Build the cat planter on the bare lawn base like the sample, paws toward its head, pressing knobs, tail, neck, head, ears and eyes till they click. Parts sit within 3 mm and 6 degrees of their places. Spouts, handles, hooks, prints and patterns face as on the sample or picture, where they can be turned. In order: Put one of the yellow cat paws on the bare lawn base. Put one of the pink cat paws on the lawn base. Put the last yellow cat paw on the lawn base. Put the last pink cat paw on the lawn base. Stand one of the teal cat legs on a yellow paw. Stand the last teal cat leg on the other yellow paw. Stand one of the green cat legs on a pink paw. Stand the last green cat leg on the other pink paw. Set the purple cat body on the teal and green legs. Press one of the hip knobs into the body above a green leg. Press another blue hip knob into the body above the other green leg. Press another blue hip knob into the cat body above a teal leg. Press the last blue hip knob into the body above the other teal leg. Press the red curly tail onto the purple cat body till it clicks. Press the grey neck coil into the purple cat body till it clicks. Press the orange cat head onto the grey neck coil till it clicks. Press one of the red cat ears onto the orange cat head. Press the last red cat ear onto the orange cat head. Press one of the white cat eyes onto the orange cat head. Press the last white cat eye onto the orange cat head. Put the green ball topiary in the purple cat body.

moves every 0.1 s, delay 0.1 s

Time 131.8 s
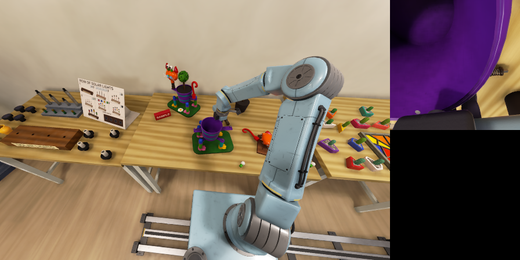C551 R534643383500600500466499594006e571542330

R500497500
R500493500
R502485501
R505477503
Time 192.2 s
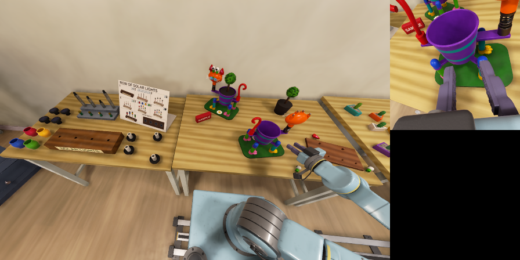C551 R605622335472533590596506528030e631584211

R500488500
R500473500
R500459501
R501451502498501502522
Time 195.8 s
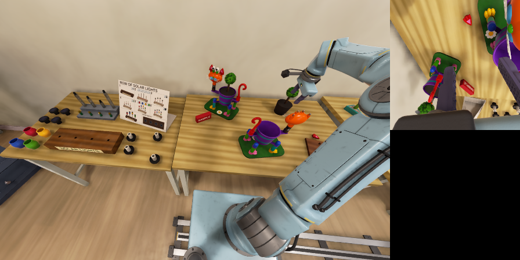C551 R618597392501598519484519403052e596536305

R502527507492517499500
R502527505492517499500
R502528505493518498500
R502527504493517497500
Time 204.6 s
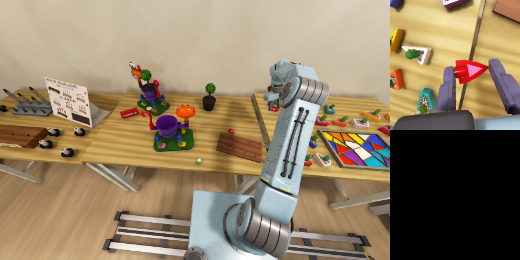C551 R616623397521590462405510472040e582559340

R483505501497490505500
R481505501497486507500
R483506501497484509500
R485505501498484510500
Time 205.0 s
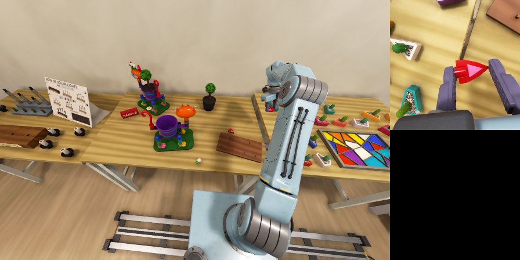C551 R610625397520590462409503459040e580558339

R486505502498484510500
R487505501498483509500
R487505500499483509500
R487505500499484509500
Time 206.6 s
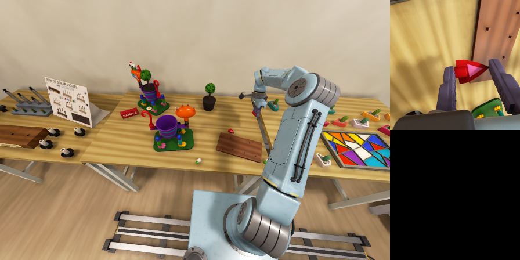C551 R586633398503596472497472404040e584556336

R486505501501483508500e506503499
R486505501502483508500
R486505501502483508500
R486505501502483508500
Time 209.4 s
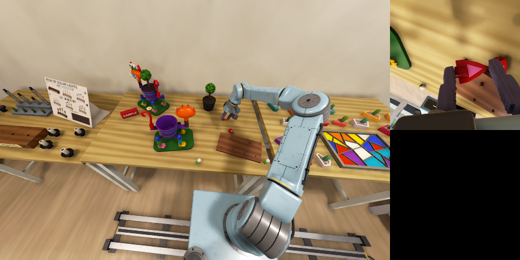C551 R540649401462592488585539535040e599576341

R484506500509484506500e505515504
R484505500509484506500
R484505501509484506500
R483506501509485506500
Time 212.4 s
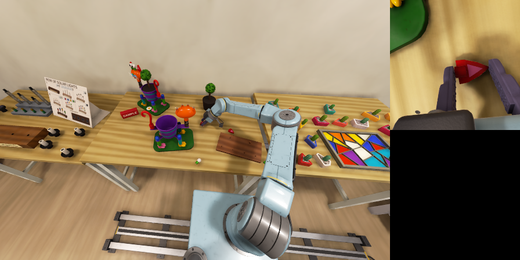C551 R509665402441581495509512599040e597602350

R500501500
R500505500
R500509500
R500509500
R500507500
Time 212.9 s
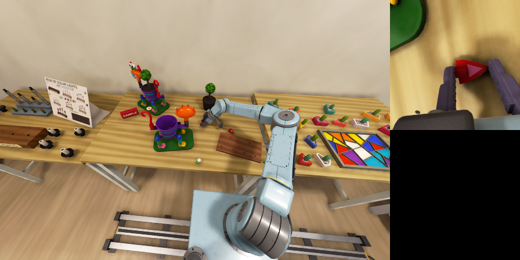C551 R509667402441581495509513599040e596604350

hold
R500507500
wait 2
R500504500
R500501500499500499510
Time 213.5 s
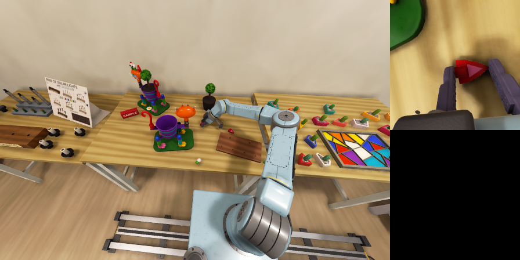C551 R509667402440580496509512599040e597604350

R500500500499500499506
hold
hold
hold
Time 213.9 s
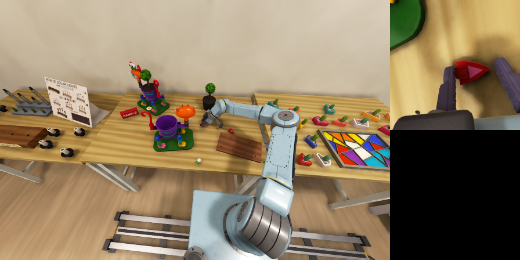C551 R509667402441581495509513599047e596603350

hold
R500499498
R500499497
R500500498
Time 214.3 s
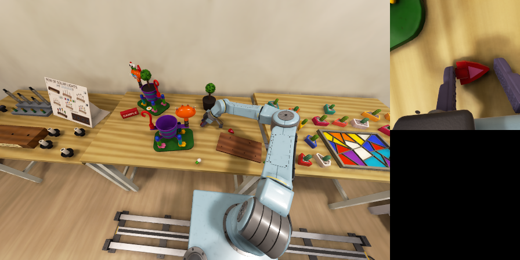C551 R509667402441581495509513599047e596603350

hold
hold
hold
R506491500
R513481501e510492493
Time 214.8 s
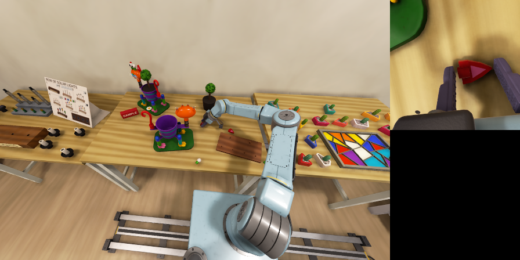C551 R509667401441581495509513599047e597603350

R518477501497505501500
R519481501493510501490
R515487500490512502500
R511494499488514503500
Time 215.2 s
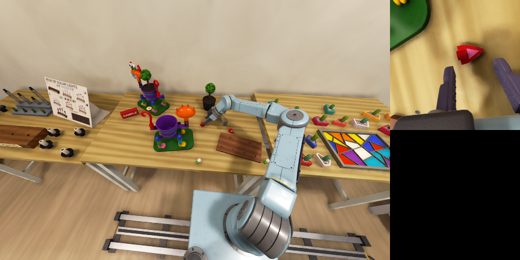C551 R516658402440580496516518597044e602599346

R508498499488514504500
R508499499488514504500
R508499499488514504500
R508499499488514503500
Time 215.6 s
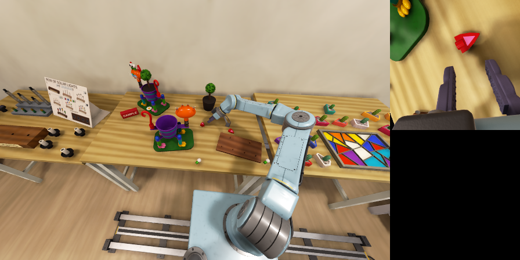C551 R521656401435576495535536587037e606599344

R508499498488515503500
R508499498488515504500e510506494
R508499499487514504500
R508499500488514504500
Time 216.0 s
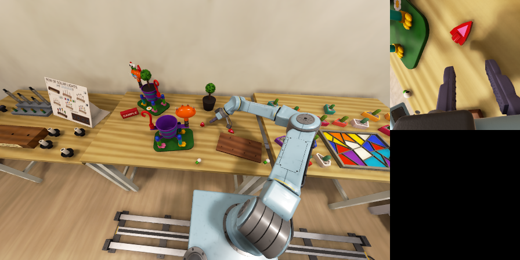C551 R524656401430571496550553569037e610600341

R508499499488514503500
R509499499488514504500
R508499499487514504500
R508500499487514503500
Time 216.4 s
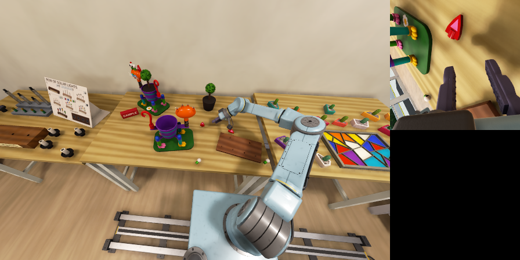C551 R528655400426567498559567546037e613601338

R508499499488514503500
R508499499488514504500
R508499499488514504500
R509500500488514503500
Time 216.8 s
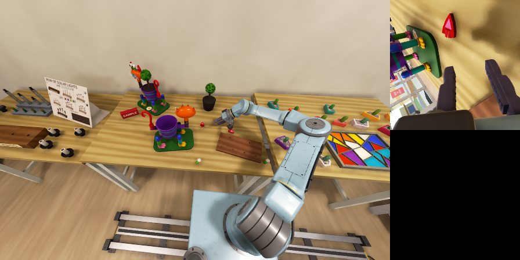C551 R532655400422562503562577515037e617600334

R508500499488514503500e508500492
R508500499487514503500
R509499500487514504500
R509499500488514503500
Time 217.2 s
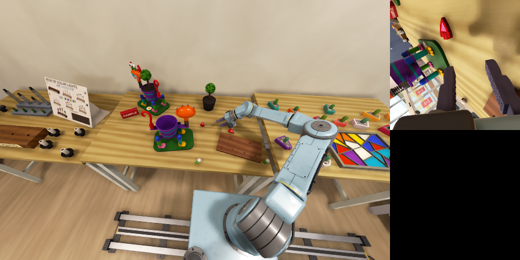C551 R535655400420560507559580491037e620600332

R509499499488514503500
R508499499488514503500
R508500500488514503500
R509500500488514504500
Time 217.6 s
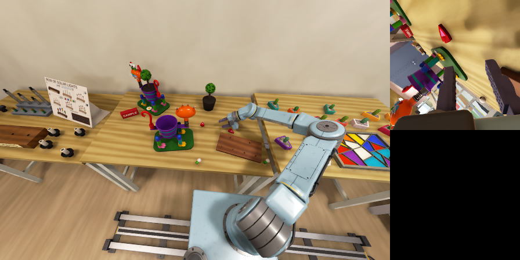C551 R539654399419558513550578464037e622597329

R510500500488515504500
R509500499488515503500
R508499499488514503500
R509500500488514503500
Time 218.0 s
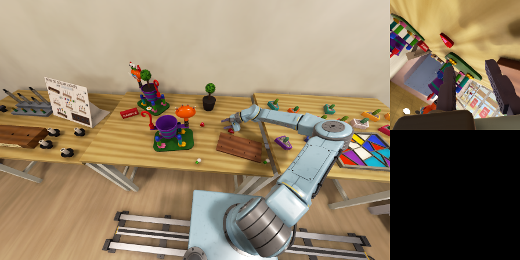C551 R542654399420557520536572440037e624593326

R510500500488515503500
R509499499489515503500
R509500499489514503500
R509500500489515503500
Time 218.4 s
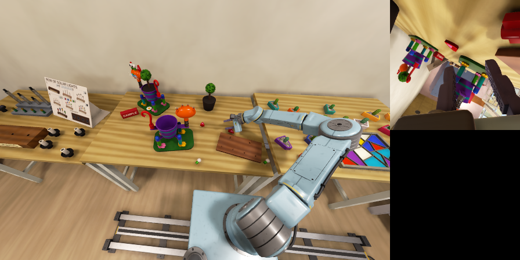C551 R546654399423557527517560422037e624588323

R509500500489515503500
R510500499489515503500
R510500500489515503500
R510500500489515503500
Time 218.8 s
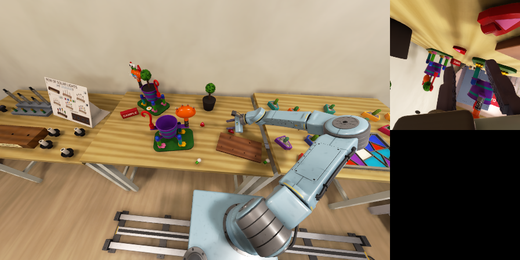C551 R550654399427559534496546411037e624583321

R510500500489516503500
R509500499490516504500
R509500499490515504500
R511501499490516503500
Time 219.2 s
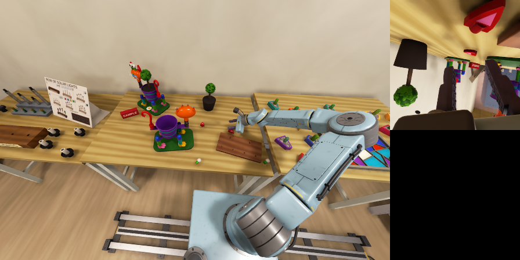C551 R554654399433562541472530409037e623577319

R509501499490516503500
R509503498490516504500
R510504498490516504500
R509506497491515504500
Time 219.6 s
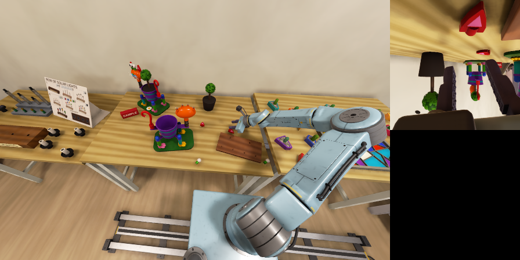C551 R559655398440565546450514415037e621572318

R506510497493512503500
R505515496494508503500
R502510497497504502500
hold
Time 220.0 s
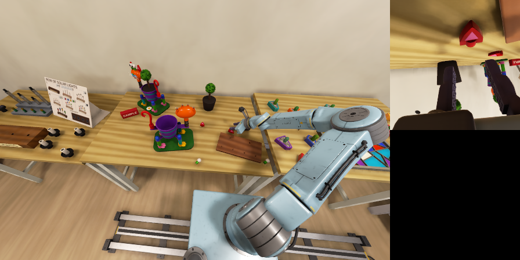C551 R562660397445568549435501424037e620571318

R499500500
hold
hold
hold
R496505497
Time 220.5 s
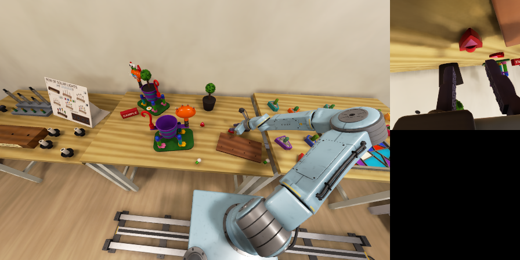C551 R562660397445568549434500425037e621572318

R492511495500500501500
R494515496
R498517498
R499515498
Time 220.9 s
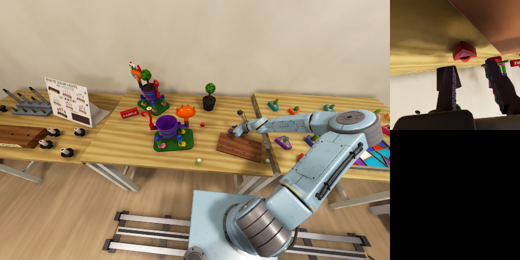C551 R560664395445567549434500425037e622576319

R499510499
R499505499
hold
R500502499500500500489
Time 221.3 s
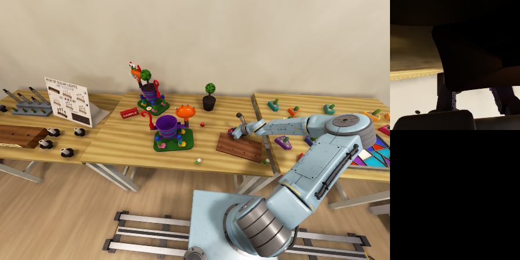C551 R559669395445567549433500425035e624580320

hold
hold
hold
hold
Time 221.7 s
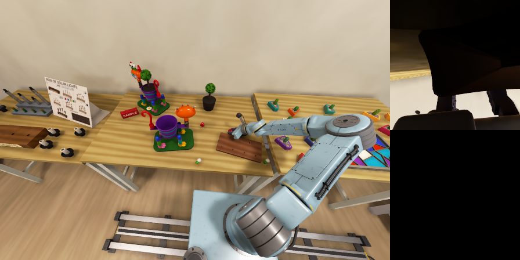C551 R559669395444567549433499425030e624581320

hold
R501490501500500499490
R501477501
R498462499502497496500
R497455499504494493500
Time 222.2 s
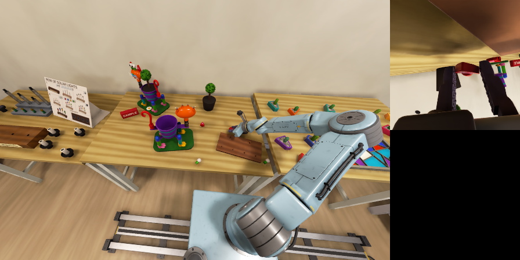C551 R559662395445568549434500425030e622575319

R496456499505491491500
R496463499505489489500e476461491
R496466499506488487500
R496467499506488487500
